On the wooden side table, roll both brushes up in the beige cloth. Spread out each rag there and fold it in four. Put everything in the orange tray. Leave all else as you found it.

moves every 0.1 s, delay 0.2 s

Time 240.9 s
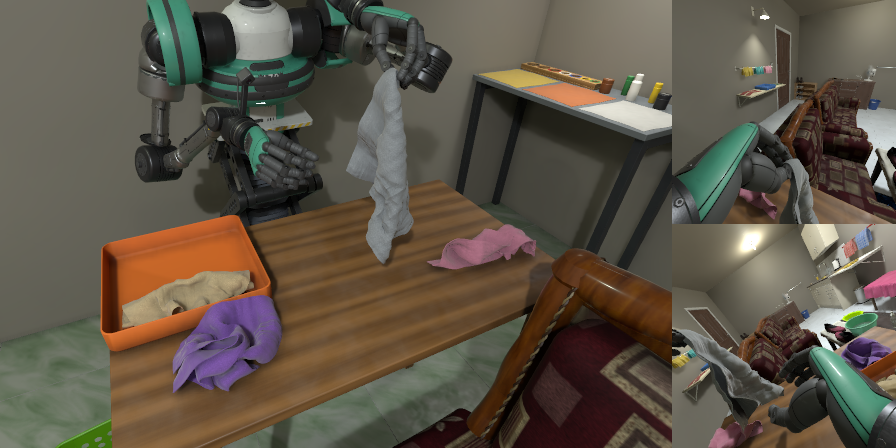C535 R487588422595529491494490401042t515518624i521575626m504575625r487576622l473578609e381621488 L521547418497574433409526533000t515457622i521443625m504444624r487447622l472446609e552565508

R522505500499490499500t500501500i500499500
R522504502499492499500t500502500i500498500m500498500r500498500l500498500
R522503503499493499500t500504500i500497500
R521502504499494499500t500501500i500498500m500498500r500498500l500498500
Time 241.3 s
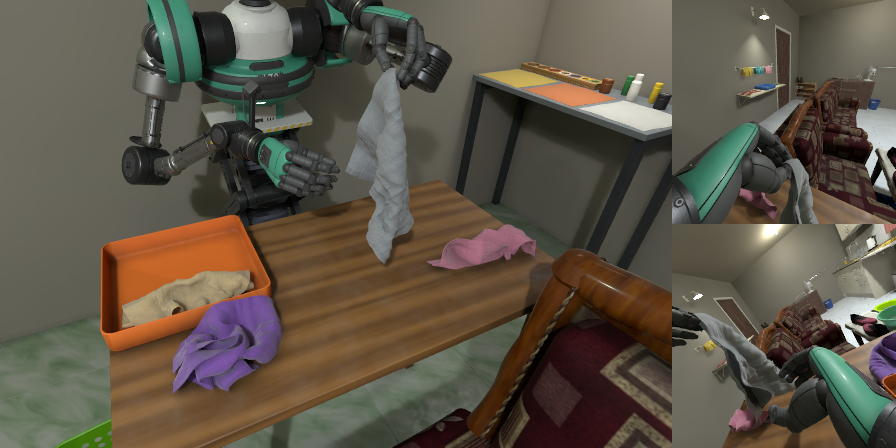C535 R497590422596527507511488401041t515519624i521575626m504575625r488575622l473577609e381618479 L521547418497574433409526533000t515457622i521443625m504444624r487447622l472446609e552565508

R518502504499495499500t500503500i500498500
R514501504t499500500i500500499
R508500502t499500500i500501500
R503500501500499500500t500499500i500501500
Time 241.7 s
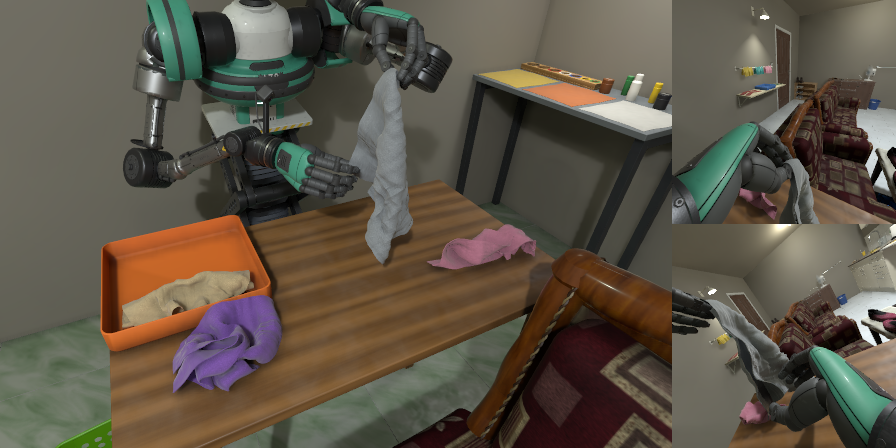C535 R505591424596526514518486403036t515522624i521572625m504573625r488573622l473575609e385618475 L521547418497574433409526533000t515457622i521443625m504444624r487447622l472446609e552565508

hold
R499500500
hold
Rt500501500i500499500m500499500r500496500l500496500
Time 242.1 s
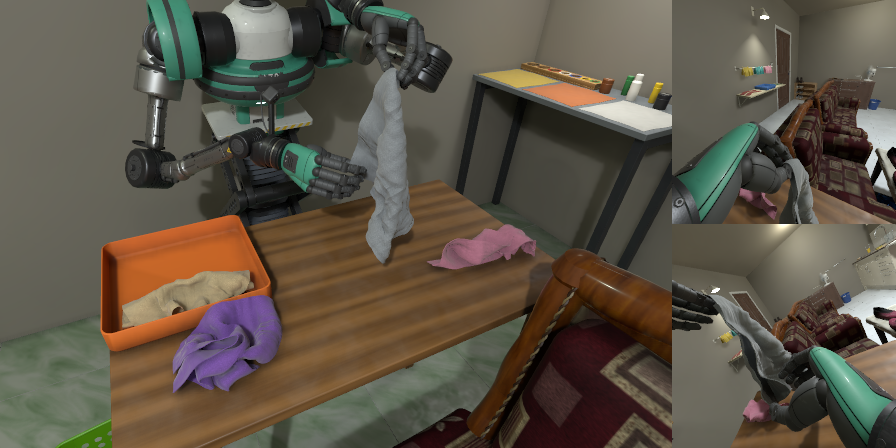C535 R506592424595525515519486403037t515521624i521573625m504573625r488573622l473575609e386618475 L521547418497574433409526533000t515457622i521443625m504444624r487447622l472446609e552565508

R499499500t500505500i500498500
R498500500t500502500m500498500r500498500l500498500
R498500500t500505500i500495500m500495500r500496500l500496500
R498500500t500504500i500491500m500495500r500495500l500495500
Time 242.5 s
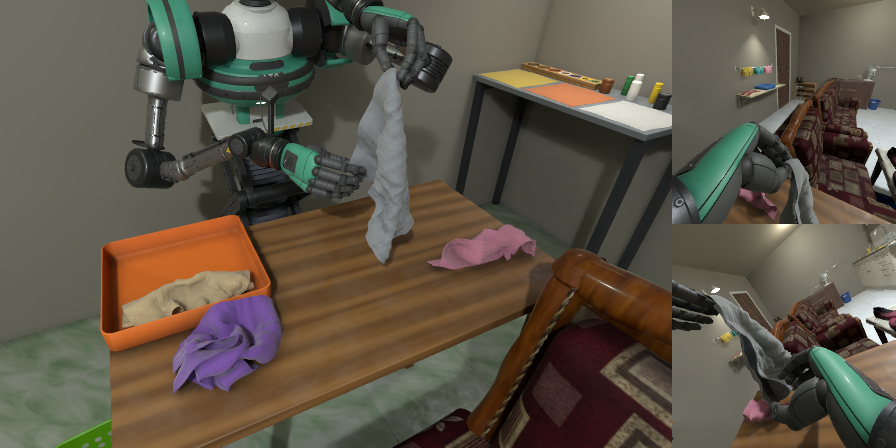C535 R506592424595525515519486403032t515524624i521571625m504572625r488569622l473571609e385618475 L521547418497574433409526533000t515457622i521443625m504444624r487447622l472446609e552565508

R498499500t500504500i500495500m500495500r500495500l500495500
Rt500508500i500495500m500495500r500495500l500495500
Rt500504500i500495500m500495500r500495500l500495500
Rt500504500m500495500r500495500l500495500
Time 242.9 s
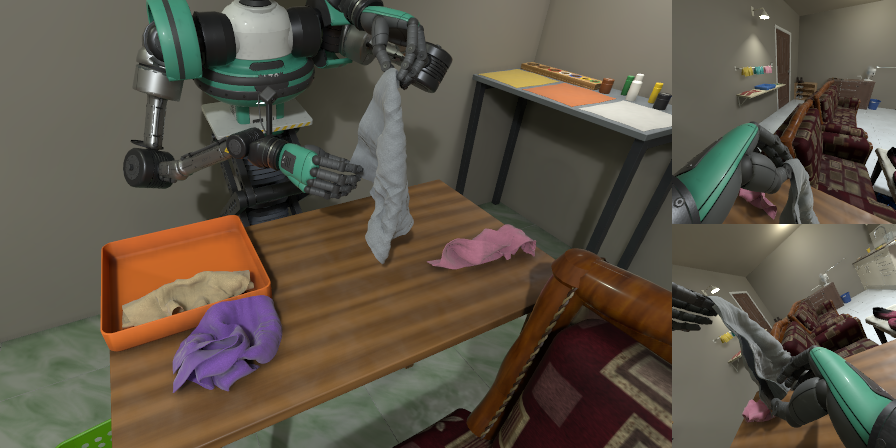C535 R505591424596525515519486403021t515529624i521564625m504565625r488564622l472566609e385617475 L521547418497574433409526533000t515457622i521443625m504444624r487447622l472446609e552565508

Rt500504500i500495500m500495500r500496500
Rt500504499i500499499m500499499
Rt500501500i500499500m500498500
Rt500502500i500498500m500499500
